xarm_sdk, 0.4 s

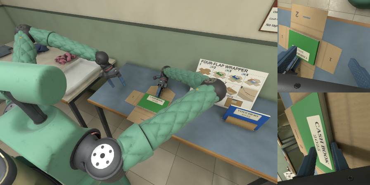R 718 -202 32, -77 4 -64, 64 -4 -77, 32. L 546 30 199, -2 -47 -88, 5 88 -47, 110. Base. Camera -29 -444 830, 63 35 -70, 45 -89 -4
right.set_servo_cartesian([718.2, -202.0, 32.4, -129.9, 0.0, 86.8])
right.set_gripper_position(246)
left.set_servo_cartesian([545.6, 30.0, 199.4, -152.0, 0.1, 176.9])
left.set_gripper_position(850)
base.move(0.0, 0.0, 0.0)

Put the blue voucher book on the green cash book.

right.set_servo_cartesian([710.2, -240.1, 104.1, -134.3, 0.0, 86.9])
left.set_servo_cartesian([545.3, 30.6, 199.6, -152.0, 0.0, 176.9])
